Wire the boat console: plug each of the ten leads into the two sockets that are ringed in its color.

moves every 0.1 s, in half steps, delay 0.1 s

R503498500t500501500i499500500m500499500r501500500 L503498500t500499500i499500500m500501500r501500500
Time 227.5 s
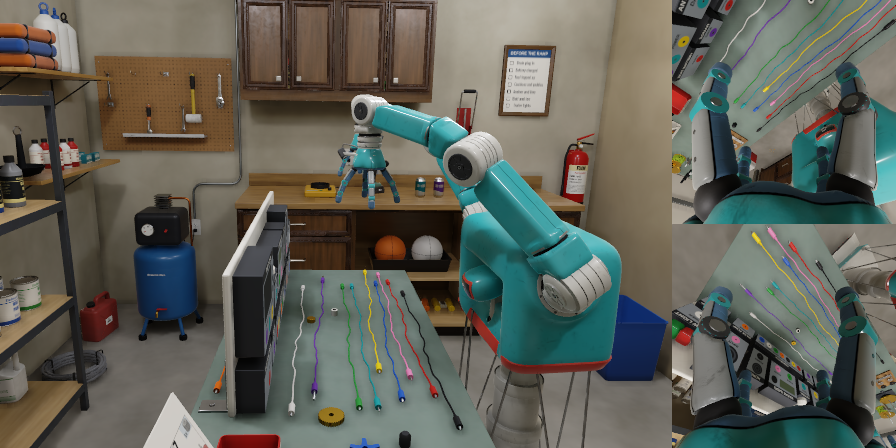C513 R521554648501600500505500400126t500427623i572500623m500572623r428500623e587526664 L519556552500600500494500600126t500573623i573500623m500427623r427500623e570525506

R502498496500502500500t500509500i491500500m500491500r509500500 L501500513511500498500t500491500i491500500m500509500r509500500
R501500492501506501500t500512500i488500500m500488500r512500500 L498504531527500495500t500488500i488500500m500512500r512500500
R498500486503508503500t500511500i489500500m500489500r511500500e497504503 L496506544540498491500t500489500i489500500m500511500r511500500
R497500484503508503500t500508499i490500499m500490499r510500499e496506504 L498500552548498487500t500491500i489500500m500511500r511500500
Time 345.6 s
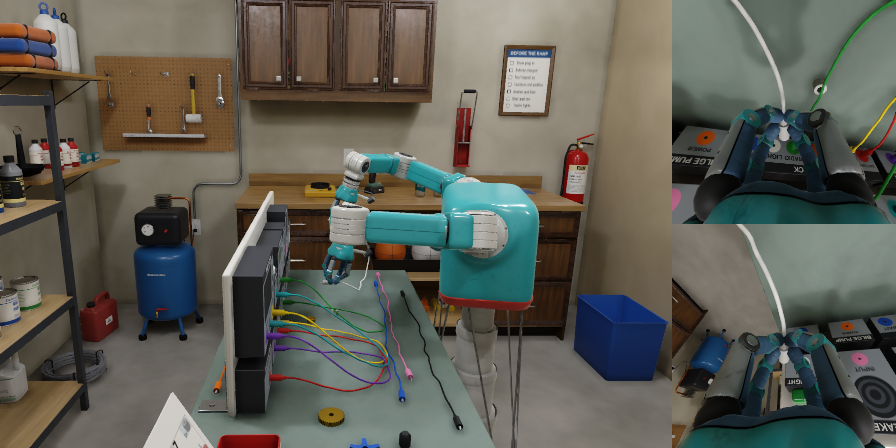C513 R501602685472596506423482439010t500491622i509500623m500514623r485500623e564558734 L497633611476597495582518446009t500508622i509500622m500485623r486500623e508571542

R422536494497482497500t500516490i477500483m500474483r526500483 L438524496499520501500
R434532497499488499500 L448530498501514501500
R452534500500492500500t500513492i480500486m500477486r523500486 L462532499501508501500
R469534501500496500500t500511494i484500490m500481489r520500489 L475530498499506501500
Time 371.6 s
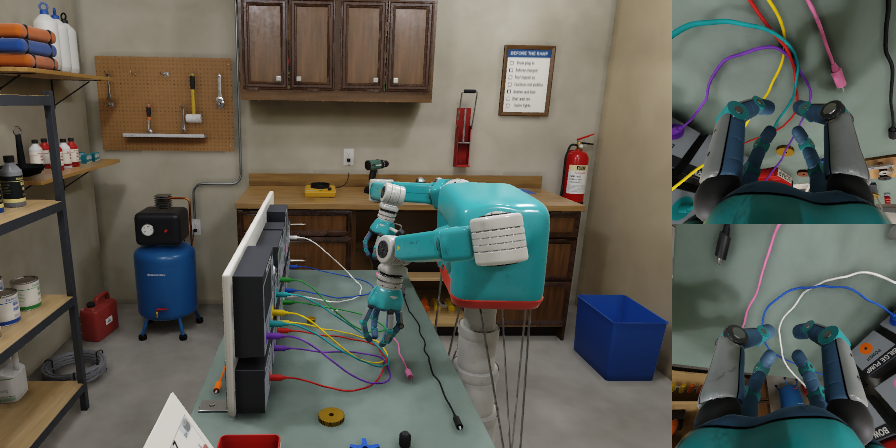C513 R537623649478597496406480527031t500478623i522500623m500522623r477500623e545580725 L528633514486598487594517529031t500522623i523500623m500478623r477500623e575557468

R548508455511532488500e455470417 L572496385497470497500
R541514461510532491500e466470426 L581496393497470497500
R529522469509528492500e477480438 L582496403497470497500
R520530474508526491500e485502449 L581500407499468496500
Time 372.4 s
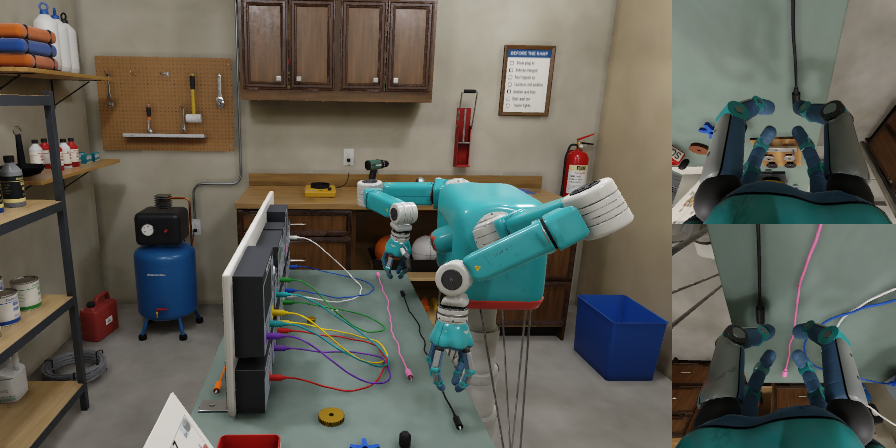C513 R551635636495598517422485560031t500478623i522500623m500522623r477500623e532577696 L560635471498598481573515567031t500522623i523500623m500478623r477500623e620543473

R548522484503510495500 L518516466499488499500
R567514488500506497500 L510510481500494500500
R553504493500504500500 L505504490
R523500496 L503500497
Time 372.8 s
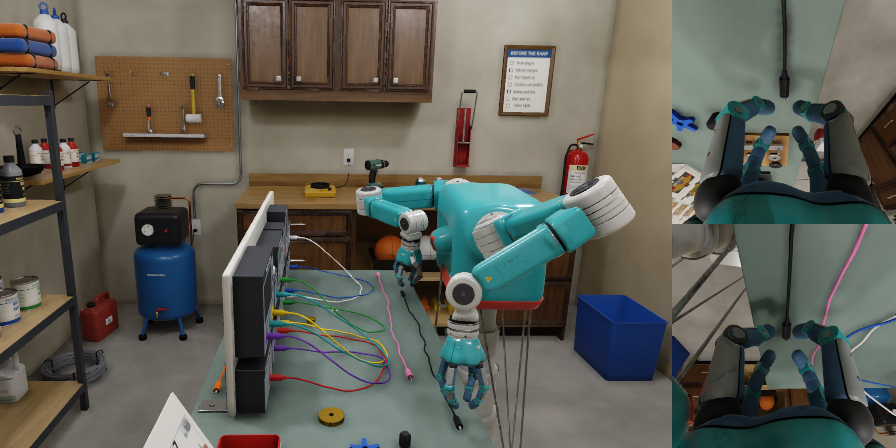C513 R562639633499598520426486566031t500478623i522500623m500522623r477500623e531583688 L563639464501598480568514572031t500522623i523500623m500478623r477500623e621543473

hold
R501498501
hold
hold
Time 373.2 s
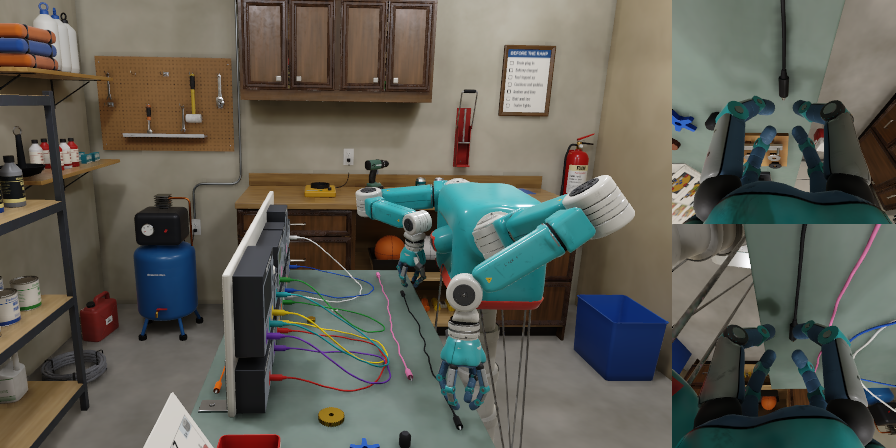C513 R563639633499598520426486566031t500478623i522500623m500522623r477500623e531584686 L563639464501598480568514572031t500522623i523500623m500478623r477500623e621543473

hold
R496504501 L500502506
R491512505 L501510513
R487522509500502500500 L500522521
R485530510 L500532527
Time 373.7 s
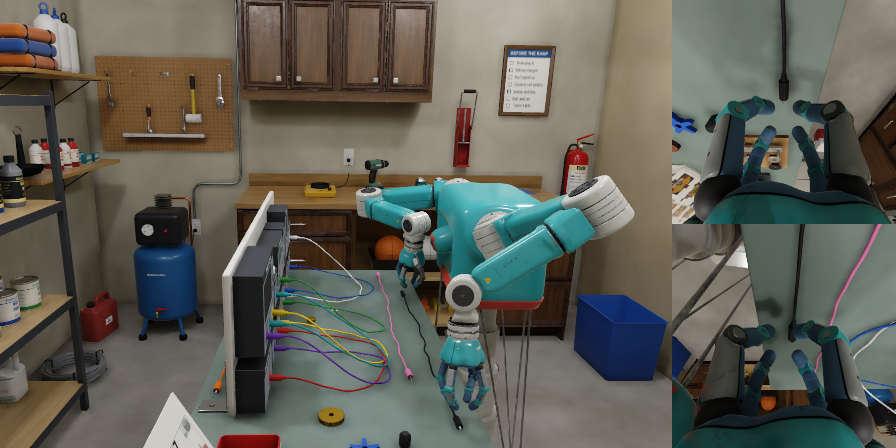C513 R562641633499598520426486566031t500478623i522500623m500522623r477500623e531584687 L563640465501598480568514572031t500522623i523500623m500478623r477500623e620543473

R487534509 L500536524
R491532505 L500536516
R497526503 L501530510
R500518500 L501522504
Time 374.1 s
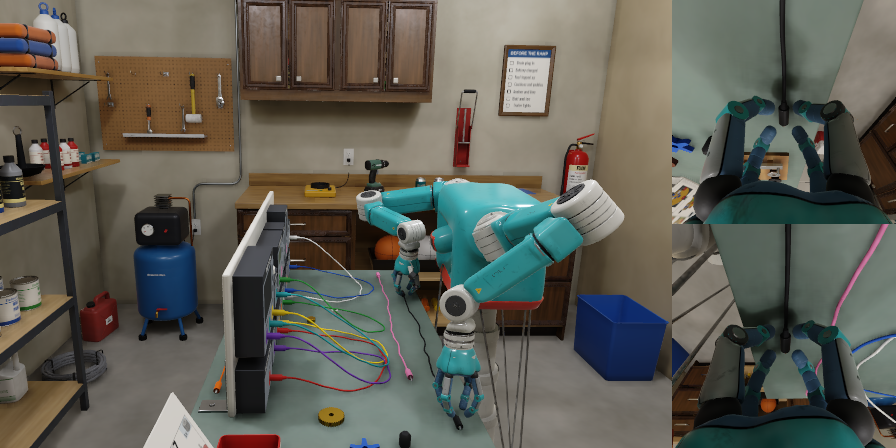C513 R560648635499598520427486567031t500478623i522500623m500522623r477500623e532588690 L563648470501598480568514572031t500522623i523500623m500478623r477500623e614545470

R501512501 L501514501
R500506500 L501506499
R500504500500502500500t500499500
Li500500501
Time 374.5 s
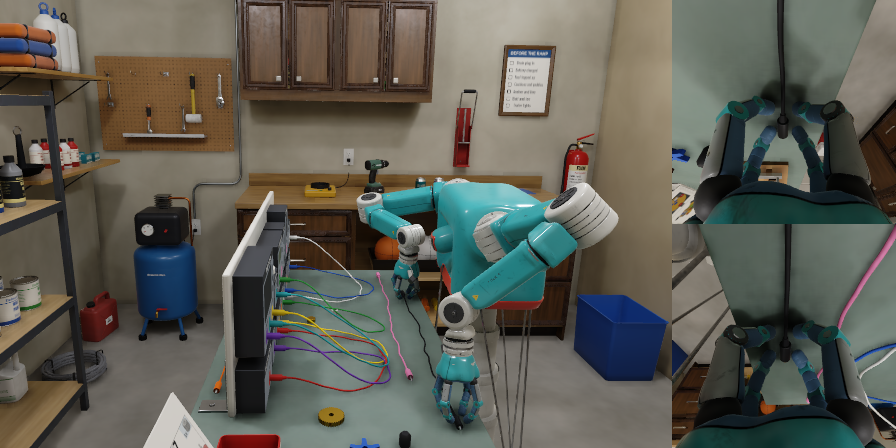C513 R560651635499598519427486567030t500479623i522500623m500522623r477500623e532590691 L563651471500598480568514572030t500521622i522500623m500478623r477500623e611546469

Ri501500500 Lt500502501
Rt500498501
Lt500503502i500500501
hold
Rt500497502
hold
Rt500501501i497500501m500496500r505500500 Lt500498501i496500500m500504500r504500500
R499502501503498500500t500503501i496500501m500495500 L499502499499502499500t500496500i495500500r505500500
R499500501503496500500t500504501r505500500 L499500499m500505500
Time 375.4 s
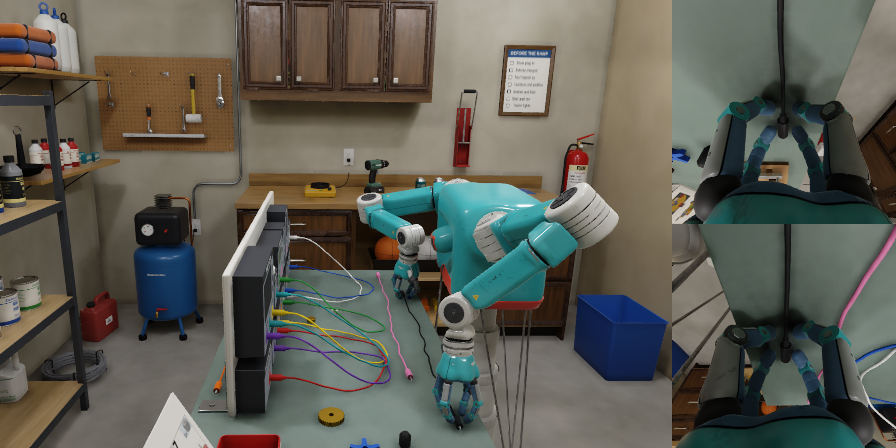C513 R560651635500598519427487567029t500479623i522500623m500522623r478500623e532590691 L563651471501598480568514572029t500521623i521500623m500478623r478500623e611546469

Rt500504500i495500500m500495500r506500500 L497500497500502500500t500495500i495500500m500505500r505500500
R501500501500498500500t500505500i494500500m500495500r506500500 Li495500500m500505500r505500500
R501500501t500505500i494500500m500495500r506500500 Lt500496500m500505500r505500500
R500502500i494500500m500499500r502500499 Lt500496500i495500500m500501500r501500500
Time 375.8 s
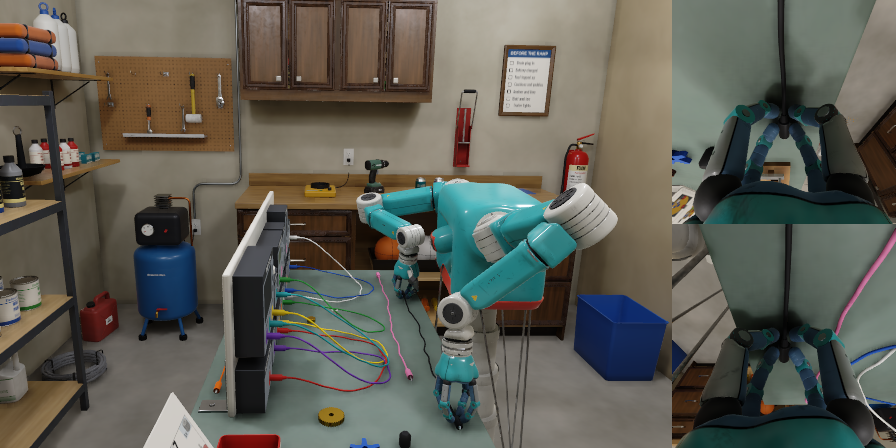C513 R559651635499598519426486566019t500484623i516500623m500517623r484500624e532590691 L563651471501598480569514571018t500515623i516500623m500483623r483500623e611546469

Rt500505500i494500500 L501500501t500496500i495500500
Rt500505500i499500499m500500499 L501500501t500496500i495500500m500499499
Rt500502500i498500499m500498499r502500499 Lt500498499i496500498m500506498r506500498
Rt500507496i488500494m500487495r513500495 Lt500491495i486500492m500517492r517500492
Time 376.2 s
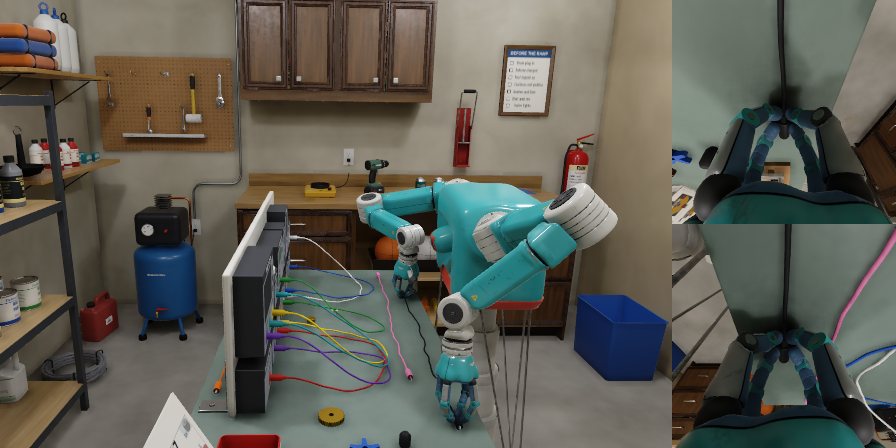C513 R559651635499598519426486565014t500489624i512500624m500517624r484500624e532590691 L563651471501598480569514571014t500512623i512500624m500484623r483500624e611546469

R501502501t500513491i478500487m500478488r522500488 Lt500485490i477500484m500525486r526500485
Rt500517489i473500482m500472483r528500483 Lt500483489i475500482m500527483r527500482
R500498500 L500494503i476500483r527500483
R499492499 L497486505500502500500
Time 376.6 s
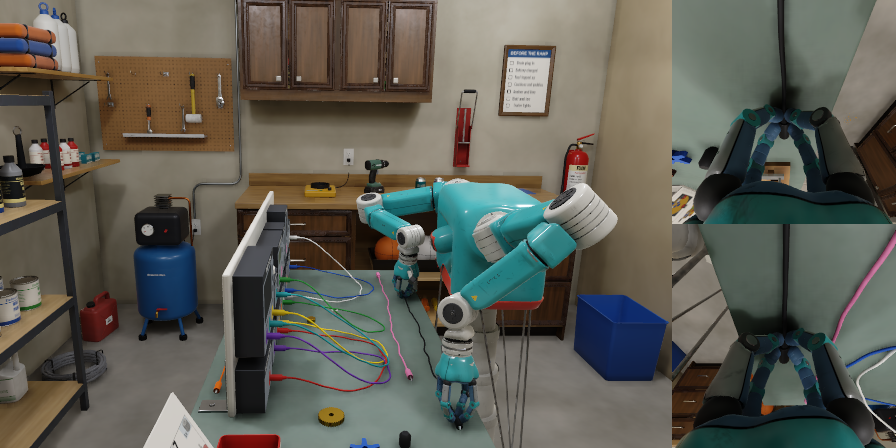C513 R559652635499598519426486565010t500491622i510500623m500515623r486500623e532590691 L563651471501598480569514571010t500510622i509500622m500486623r485500623e611546469

R489484494 L494470511
R479474492500498500500 L492452518499506499500
R479466492500496500500 L484432525496510496500e524496506
R485458492500494500500 L478416533496516493500
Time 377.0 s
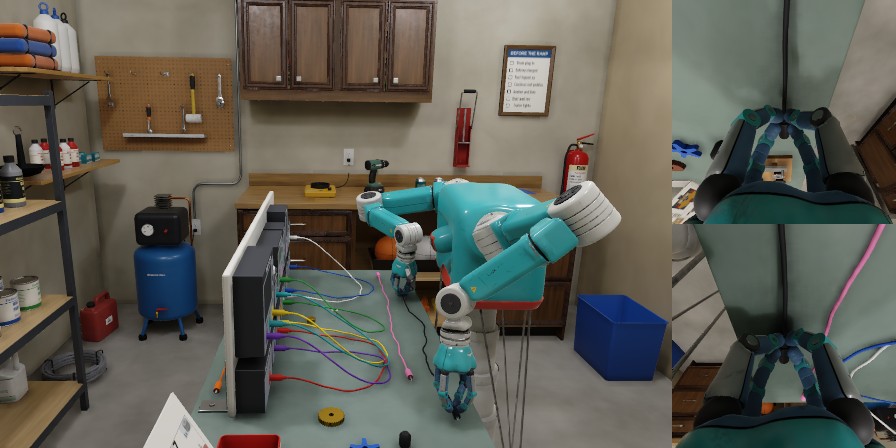C513 R557649634499598520425486565009t500492622i510500623m500515623r486500623e532588690 L561645473501598480571514569010t500509622i509500622m500486623r485500623e613545470

R485450492501488501500 L478404544501522486500
R485442495501482501500 L481396551504526480500
R486434499501476499500e496428501 L488394559506528476500
R490428501500472497500e498418507 L493394568507528472500
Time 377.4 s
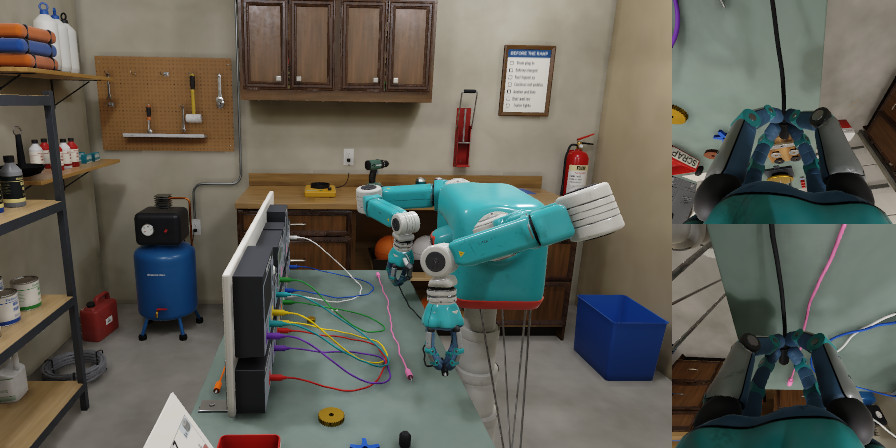C513 R553638632497598520420486558008t500493621i509500623m500514623r486500624e531580689 L557625482507598479582506557010t500509622i509500622m500486623r485500623e616545471

R496426498499472493500 L493402576505528472500
R503426500499470490500 L488412583497530476500
R507428502498470489500 L479430591490530482500
R510428499498472489500e508450509 L470448599485530492500
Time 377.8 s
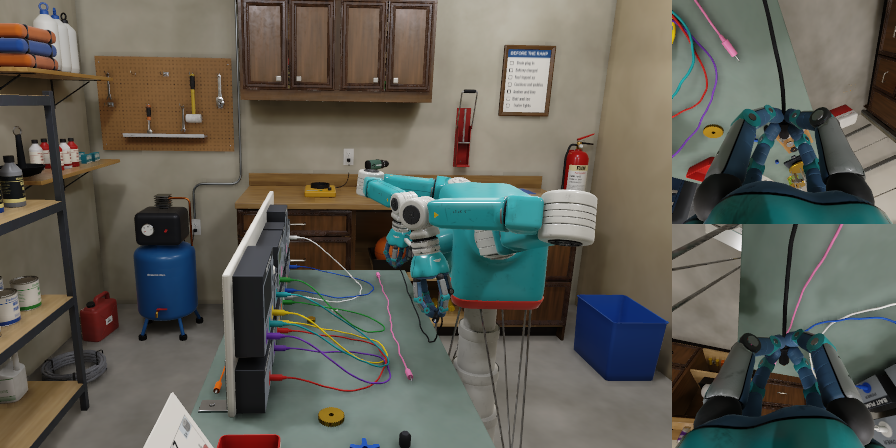C513 R552623632497598519408490539007t500494621i509500623m500514623r486500624e531566691 L555604499521595478592488537010t500509622i509500622m500486623r485500623e601547468

R507426499498472491500e514434506 L464462607483530502500
R503426500499472496500e514442506 L462472611484528509500e335500558
R494434508500472503500e515450514 L462474614488528513500e353478585
R484442515499472508500e523444523 L461474615489528515500e376460599
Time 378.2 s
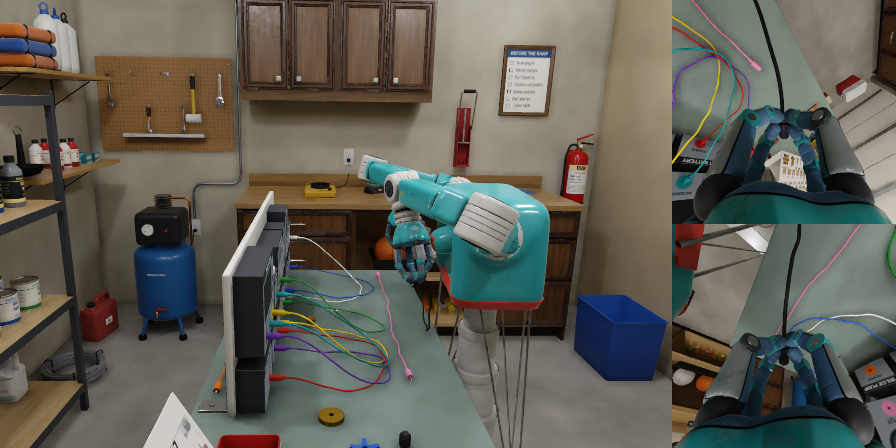C513 R553607632499599517402496518007t500494621i509500623m500514623r486500624e534554693 L546595521515591462598491517010t500509622i509500622m500486623r485500623e565550474

R473450524498470513500e525454537 L461476615492528512500e405440613
R464460535499472514500e523476547 L462476614493528507500e436424618
R456466541502472511500e528476553 L462474614493528501500e459420625
R453468544502472509500e531478556 L461476612493528495500e477424628
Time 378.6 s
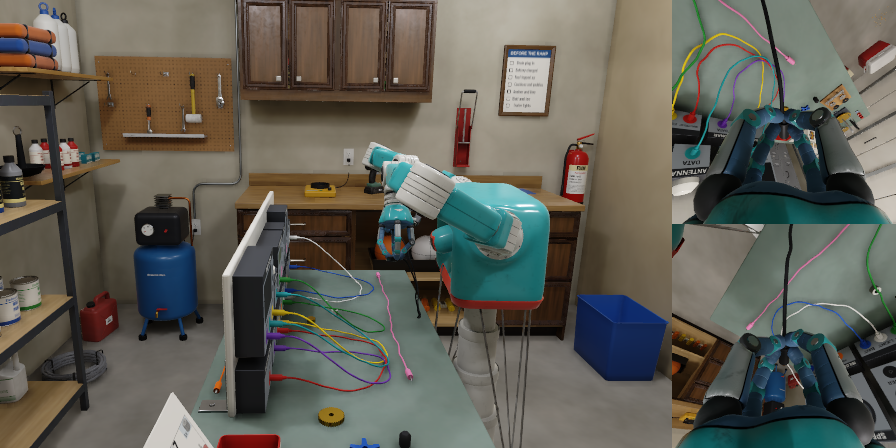C513 R546596637487598514401487496007t500494621i509500623m500514623r486500624e539545700 L536589546498589454600500495010t500509622i509500622m500486623r485500623e543537499

R453468544500472506500e528494558 L458484607493528493500e488436625
R453470544500470503500 L456496601492528491500e494452623
R452472545501470501500 L449518588491528492500e488482610
R452472545503470500500 L442542573492528494500e472520592
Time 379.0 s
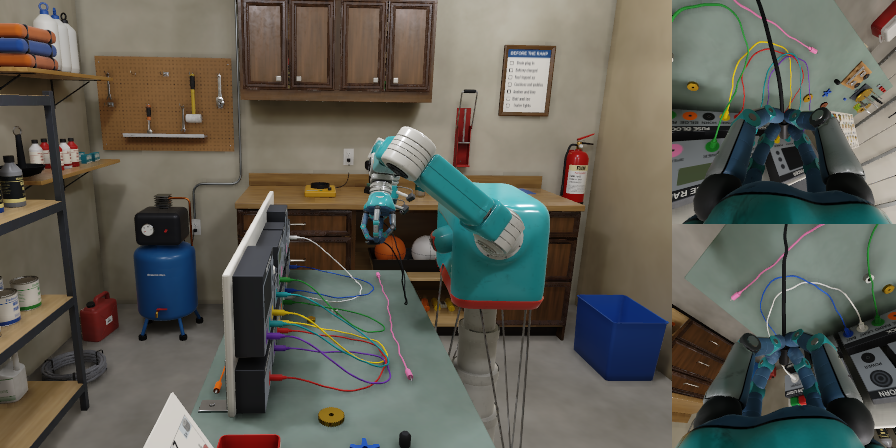C513 R535590647480597510405483475007t500494621i509500623m500514623r486500624e545543713 L526586570493586449597493475010t500509622i509500622m500486623r485500623e539523527

R455480540503472500500 L438566557493528493500e462548574
R458490532501472501500 L438584547493526493500e461562567
R465512523501470501500 L436590546492526494500
R469532517501470501500 L435588544492528494500
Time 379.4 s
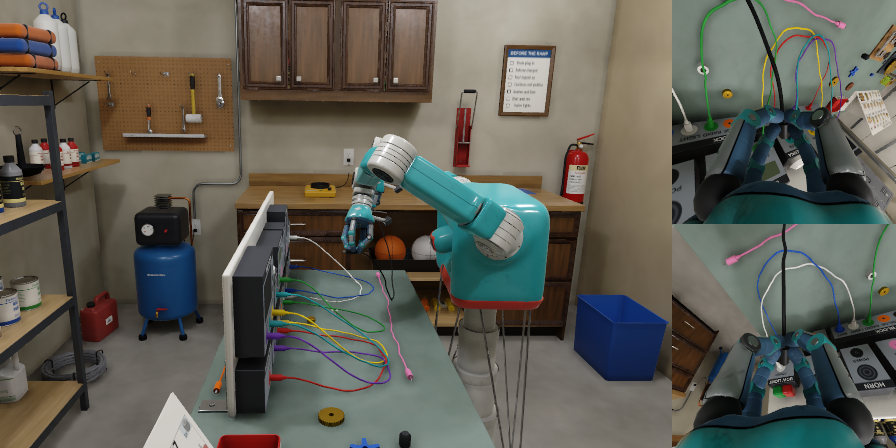C513 R525586655477597507413483454007t500494621i509500623m500514623r486500624e549546722 L512600583487583446589486456010t500509622i509500622m500486623r485500623e532532545

R471544507501474501500 L435586541492528494500
R470548500501476501500 L436586536492526494500
R463540498501480501500 L438580523495520494500
R456530499500486500500 L440572508496514496500e493558528
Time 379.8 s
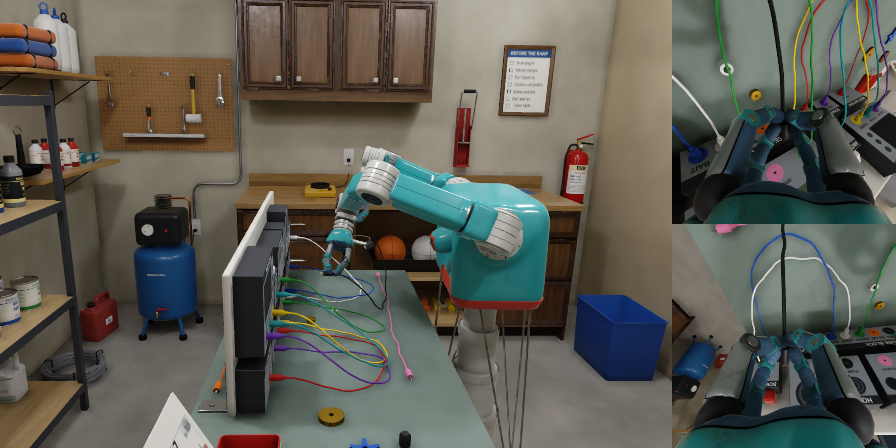C513 R517595657476597502425483437007t500494621i509500623m500514623r486500624e548553725 L497620592480580443577477441010t500509622i509500622m500486623r485500623e526549559

R452520497500490500500 L444562488499510499500
R451512498501492501500 L449554476500506500500
R453512499501492501500 L461544462500504500500e486544475
R460518498500494500500 L473534454e488526468
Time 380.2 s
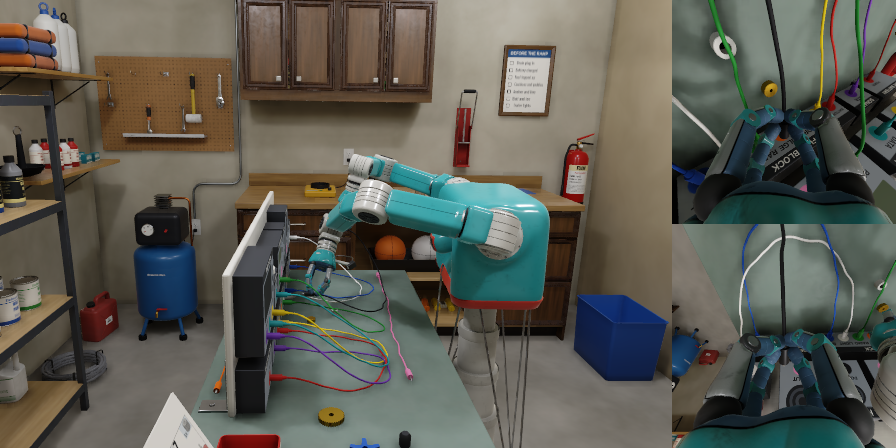C513 R506601657475597500431483430007t500494621i509500623m500514623r486500624e545558723 L484635591478580443572474435010t500509622i509500622m500486623r485500623e524561562

R470522500500496500500 L483526448
R479524500 L492520446
R486526499499498501500 L499518450
R489522499 L500514460
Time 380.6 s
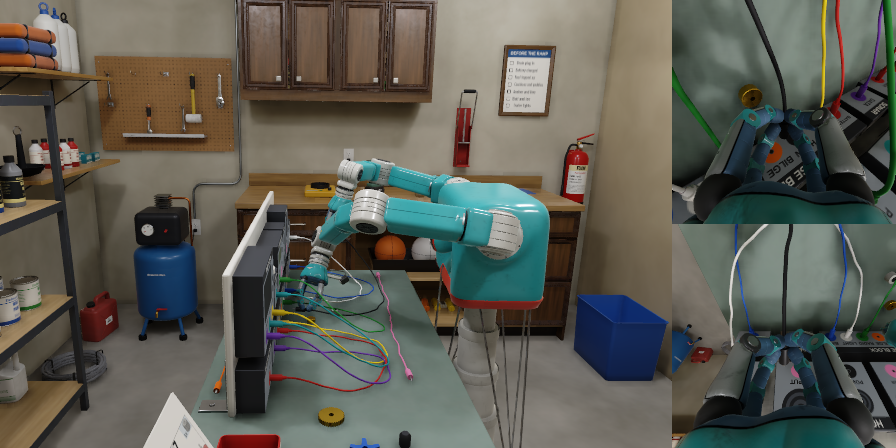C513 R499606657476597500433483428007t500494621i509500623m500514623r486500624e543562721 L480643580477579444571474435010t500509622i509500622m500486623r485500623e522565554

R494516500 L500508473
R497508500 L501504486
L502502493
hold
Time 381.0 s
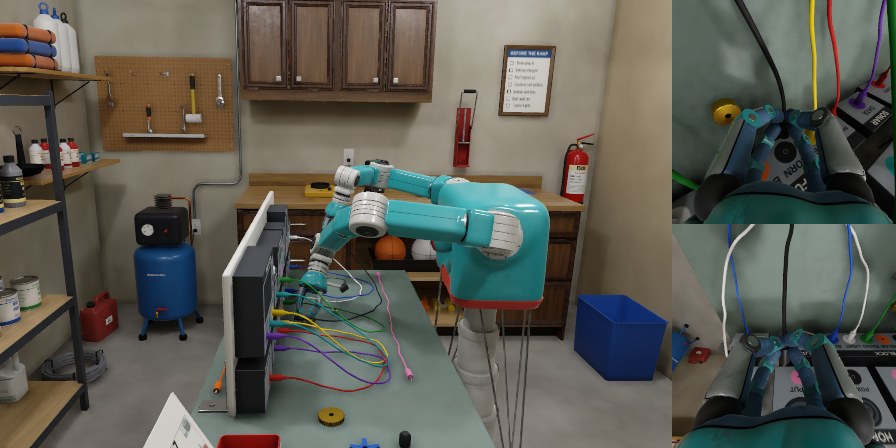C513 R497611656475597499434482427007t500494621i509500623m500514623r486500624e543564721 L479645573477580444571474435010t500509622i509500622m500486623r485500623e521565549

R503498500
hold
hold
hold
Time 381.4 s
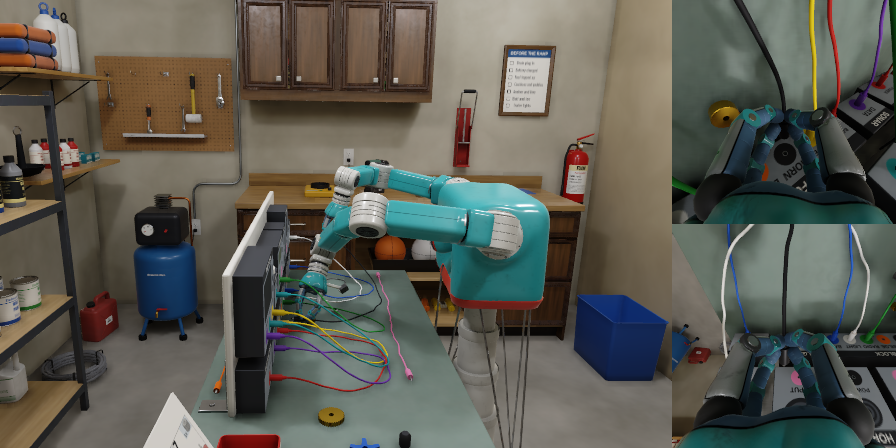C513 R497611656475597499434482427007t500494621i509500623m500514623r486500624e543564721 L479646573477580444571474435010t500509622i509500622m500486623r485500623e521565549

hold
L499494501
L493492501
L489492502
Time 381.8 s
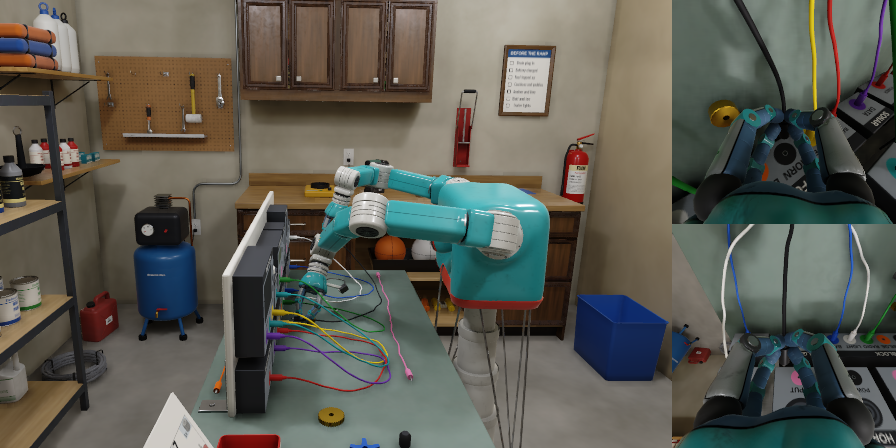C513 R497611656475597499434482427007t500494621i509500623m500514623r486500624e543564721 L479646573477579444571474435010t500509622i509500622m500486623r485500623e521565549

L484490503
L483490502
L483490502500498500500
L484494500
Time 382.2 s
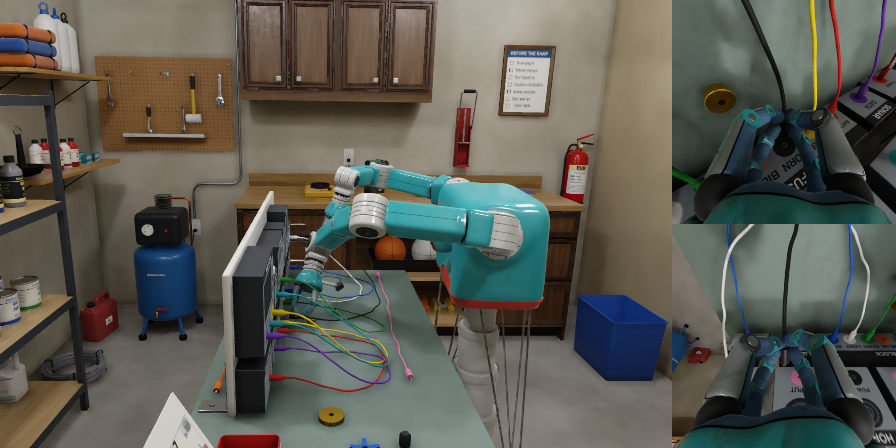C513 R497611656475597499434482427007t500494621i509500623m500514623r486500624e543564721 L475644574478580444571474435010t500509622i509500622m500486623r485500623e521566550

L487496501
L487496501
L484496500
L484494500
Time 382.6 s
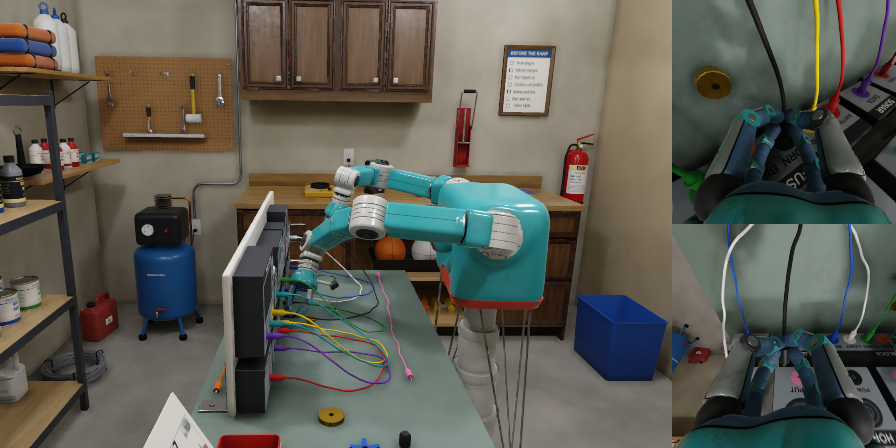C513 R497611656475597499434482427007t500494621i509500623m500514623r486500624e543564721 L472644574478580443572474435010t500509622i509500622m500486623r485500623e521567552

L482494500
L479492500
L477492501
L479492500500502503500
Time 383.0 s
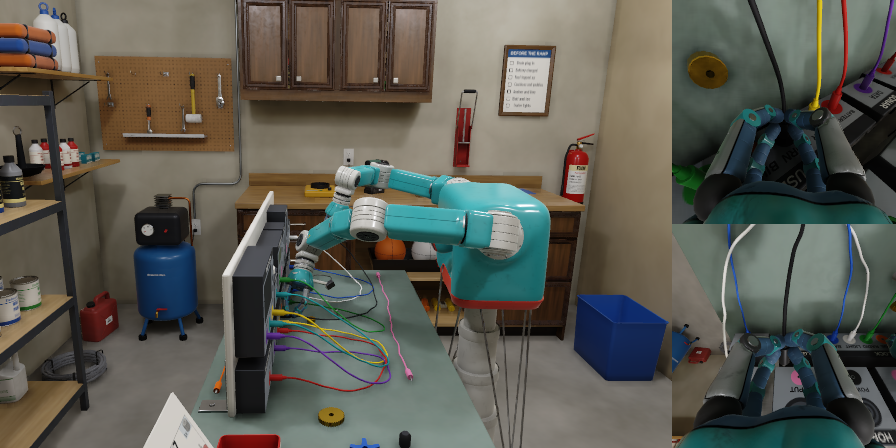C513 R497611656475597499434482427007t500494621i509500623m500514623r486500624e543564721 L470644574479580443571473436010t500509622i509500622m500486623r486500624e521569553

L476494500
hold
hold
R494500500 L489494499
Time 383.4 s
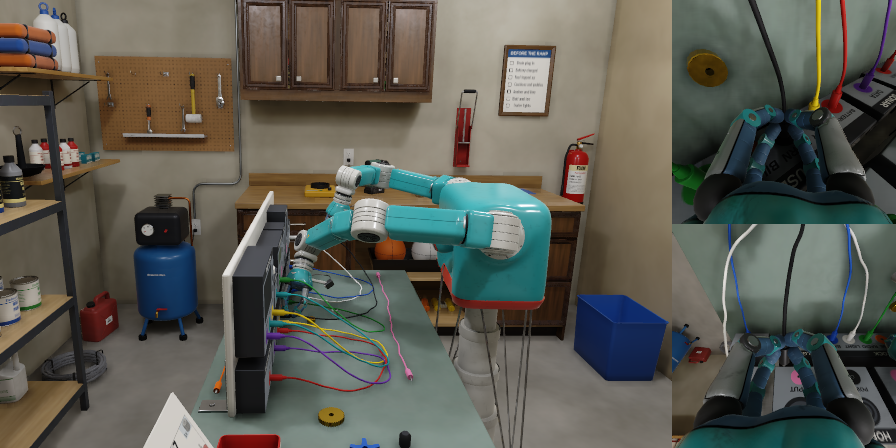C513 R498610656475597499434482427007t500494621i509500623m500514623r486500624e543564721 L469643574481580443571471436010t500509622i509500622m500486623r485500624e521570554

L497494500
L503494500
L506494500
Re500500500 L506496500e501492501
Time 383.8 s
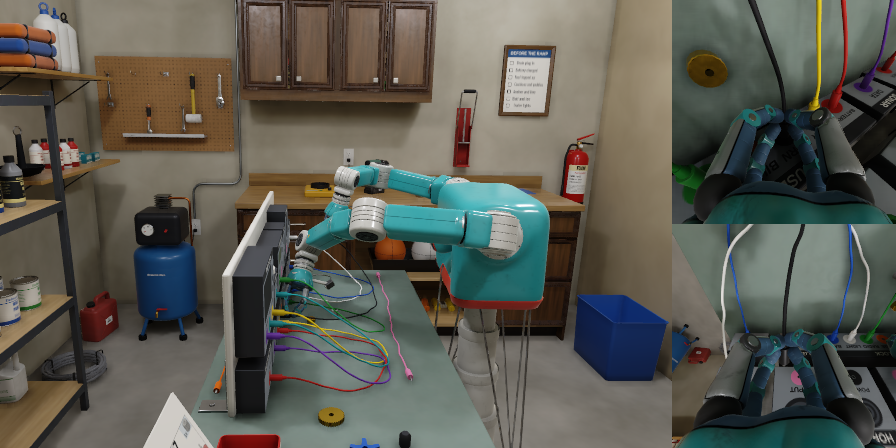C513 R496611656475597499434482427007t500494621i509500623m500514623r486500624e543564721 L470643574479580443571473435010t500509622i509500622m500486623r485500624e521569553

hold
hold
Lt500486491i478500485m500526483
L503496500t500492494i485500490m500519488r519500488
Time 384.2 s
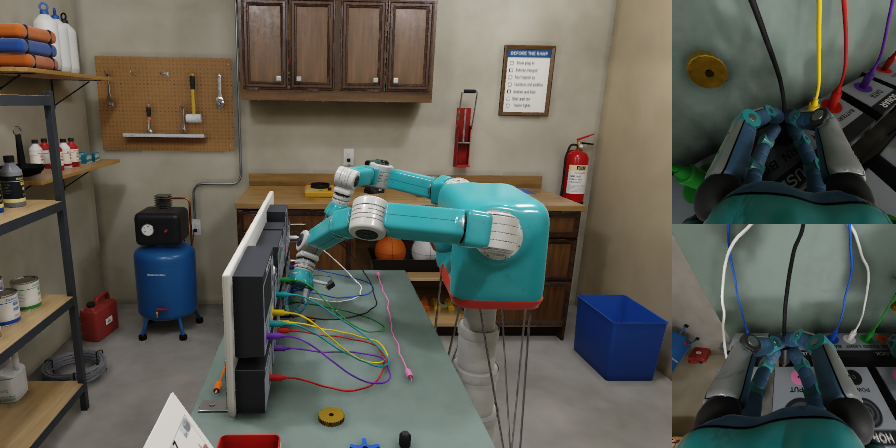C513 R496611656475597499434482427007t500494621i509500623m500514623r486500624e543564721 L470643574478579443571473435010t500509621i509500622m500486623r485500624e521568553

Lt500504499i501500498m500504496r505500496
Lt500512501i512500501m500493499r494500499
Lt500513502i514500502m500491500r492500500
L503494500t500512502i514500502m500491501r491500500
L501492501t500505501i507500501m500495501r494500500
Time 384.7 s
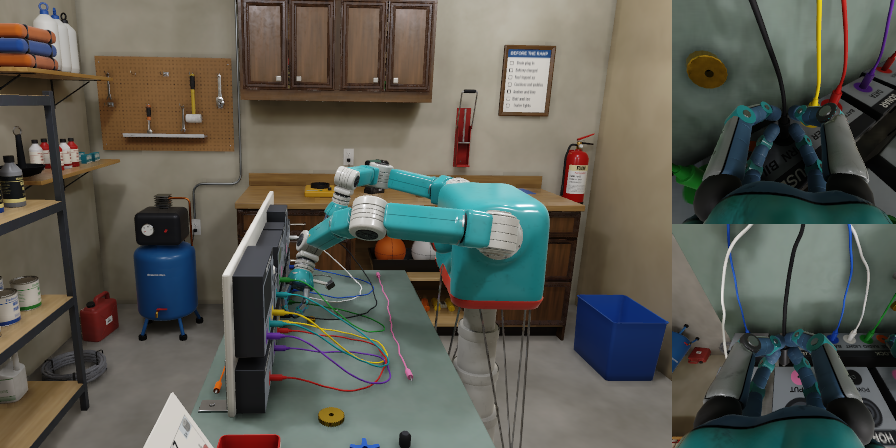C513 R497611656475597499434482427007t500494621i509500623m500514623r486500624e543564721 L470643574478579443571473435023t500518622i516500622m500482622r482500623e521568553

L504490504t500501500i502500500r498500500
L509484510t500499500
L517476517
L533468525501496501500r501500500
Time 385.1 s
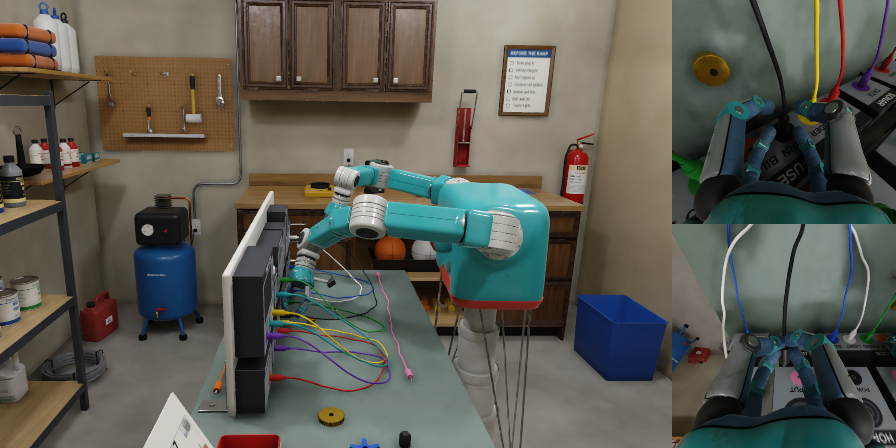C513 R496611656475597499434482427007t500494621i509500623m500514623r486500624e543564721 L470642575478579443571473435032t500523623i523500623m500477623r477500623e521567553

L551460530503494500500
L569454535507490502500
L580454533508482503500e507456496
R501498492 L581454522514472504500e508454488
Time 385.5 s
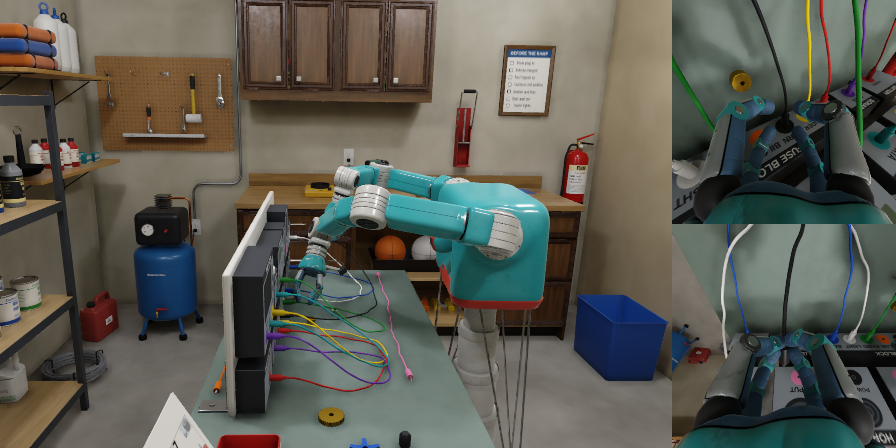C513 R497611656475597499434482427007t500494621i509500623m500514623r486500624e543564721 L481634582480581445574476437032t500523623i523500623m500477623r478500623e522560553

R496500480 L579456513519464507500
R488500460 L572456500524456508500
R485500441 L570456494525450507500
R480502427 L570458491526450509500
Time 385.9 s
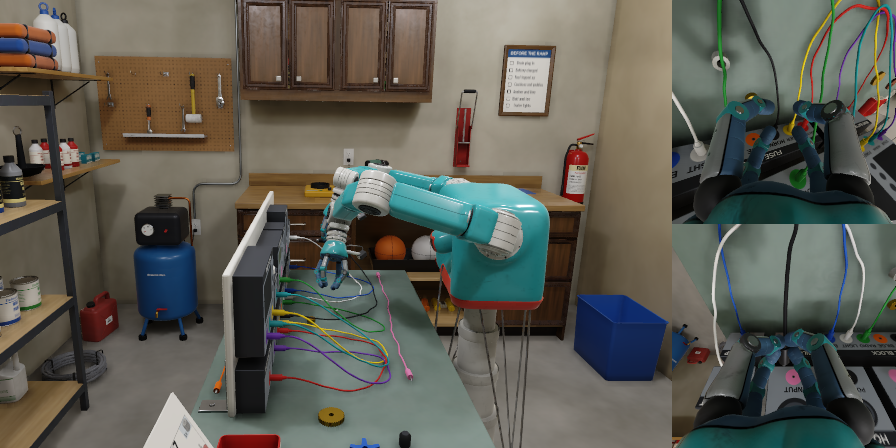C513 R495611652475597499434482427007t500494621i509500623m500514623r486500624e540565717 L498625585489587452589488456032t500523623i523500623m500477623r478500623e524550547

R476504419501498501500 L570458491526450509500
R477506416e471498419 L570462489526448509500e519460440
R475506418 L572466484526448509500
R475506426500500500500 L572470482525450510500
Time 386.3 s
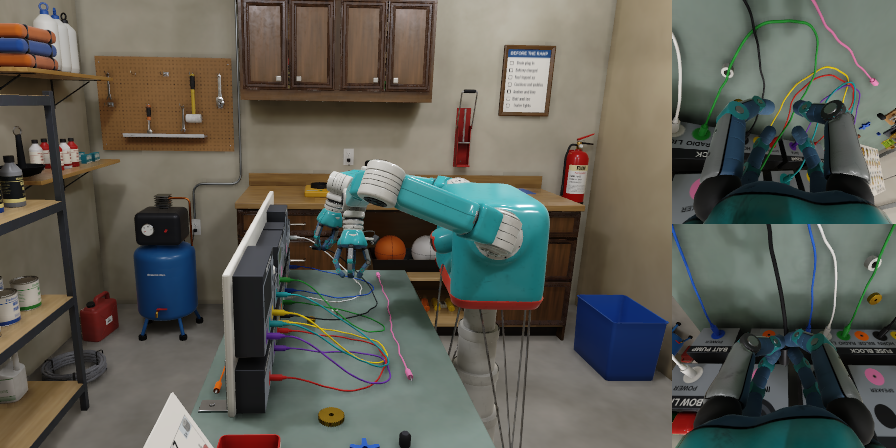C513 R490613634475597499434483427007t500494621i509500623m500514623r486500624e533565700 L513616584498595468600500492032t500523623i523500623m500477623r478500623e527542534

R473508433 L573476480525450510500
R472510447 L568480480524454508500
R474510464 L558484481521462506500
R481508482 L542488487514472504500
